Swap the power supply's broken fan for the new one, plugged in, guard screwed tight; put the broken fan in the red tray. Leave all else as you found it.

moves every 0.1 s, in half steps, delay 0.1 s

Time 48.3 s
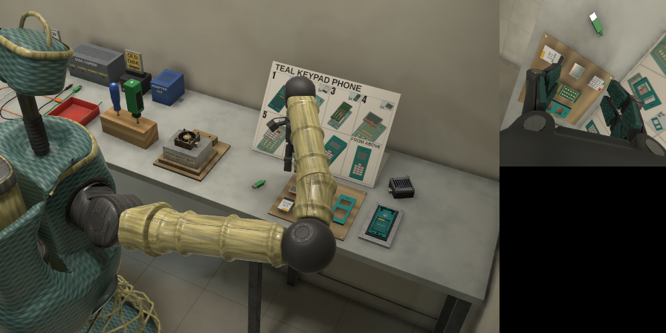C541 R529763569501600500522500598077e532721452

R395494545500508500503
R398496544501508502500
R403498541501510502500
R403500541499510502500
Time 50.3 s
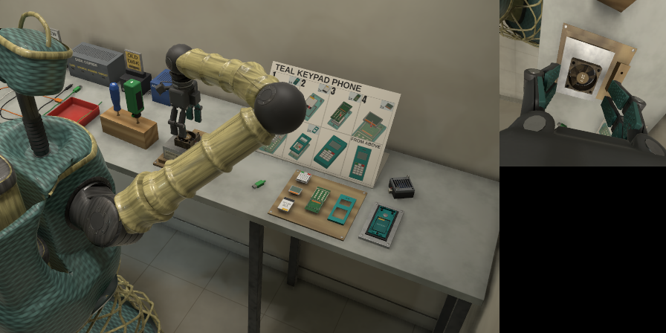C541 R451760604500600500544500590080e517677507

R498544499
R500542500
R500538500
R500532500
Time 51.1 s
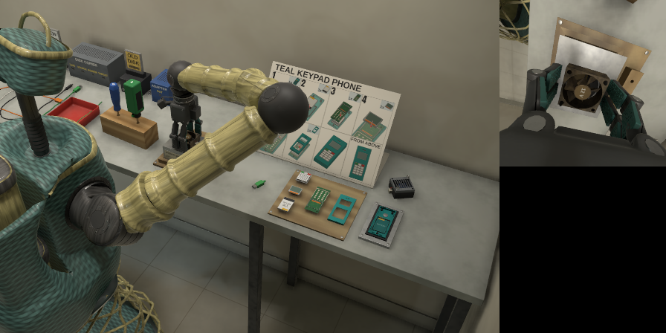C541 R451773604500600500544500590076e519680511

hold
hold
hold
hold
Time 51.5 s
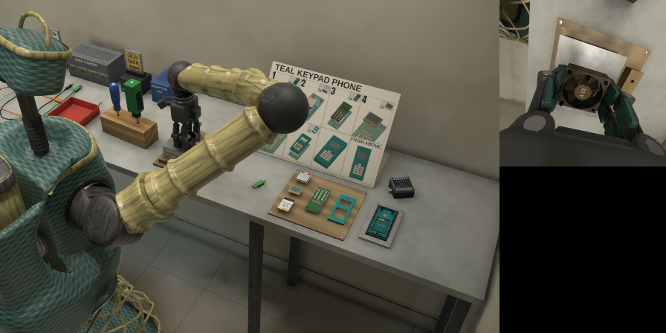C541 R451773603500600500544500590060e519680511

R500498500500500500491
hold
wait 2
R498478501
R498456501
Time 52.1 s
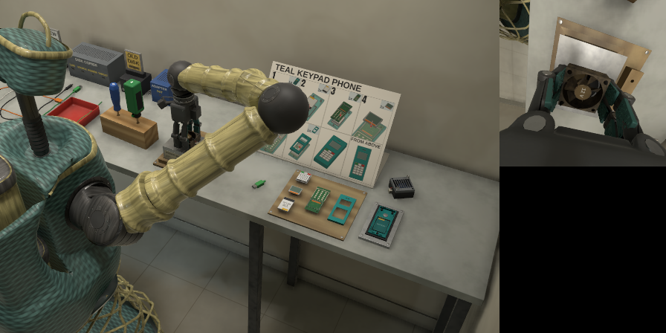C541 R451773603500600500544500590060e519680511

R498448499
R500448500
R497444503
R490438506500502500500
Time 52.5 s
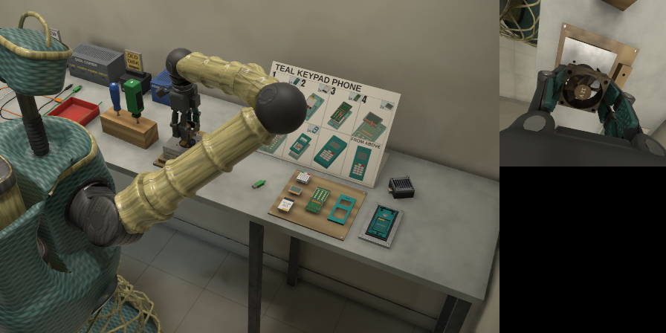C541 R451760604500600500544500590060e517676507

R474430514500508500500
R455422521500512500500
R443420529500514500500
R441420530500516500500
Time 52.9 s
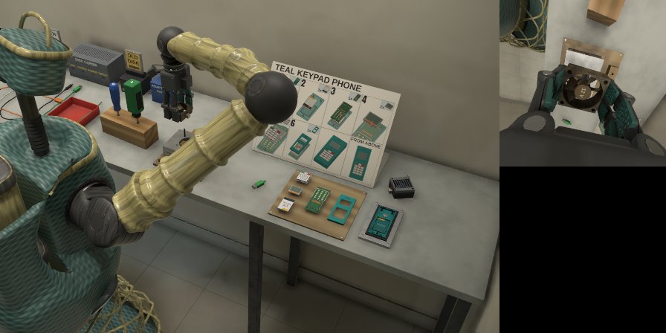C541 R442743608500600500551500586060e508667509

R436424533500516500500
R429434535500516500500
R419458541500516500500
R412478545500516500500
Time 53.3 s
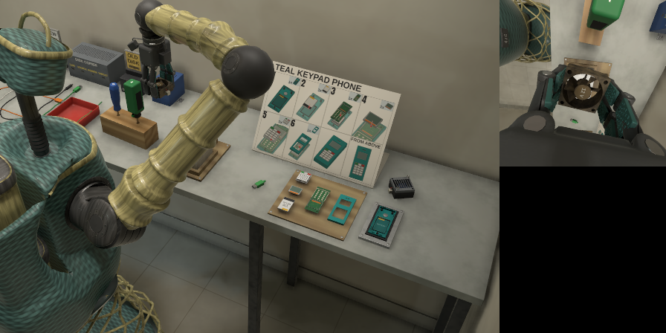C541 R427729616500600500562500579060e495657518

R407492548500516500500e445478575
R405498548502516501500e457494584
R407502546501516502500
R405502546501514502500
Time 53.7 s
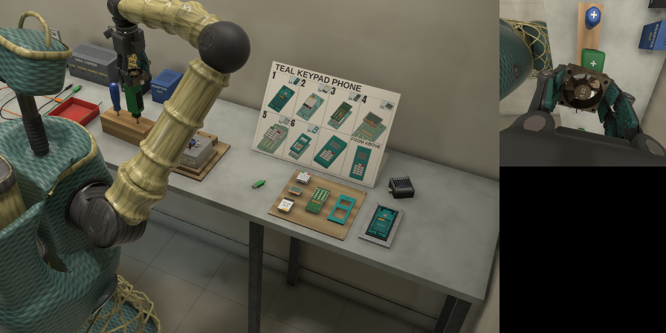C541 R409728625501600500570499571060e486653532

R403500547502514501500e437492575
R405502548502516501500e446506581
R409506549499516502500
R409510547501516502500
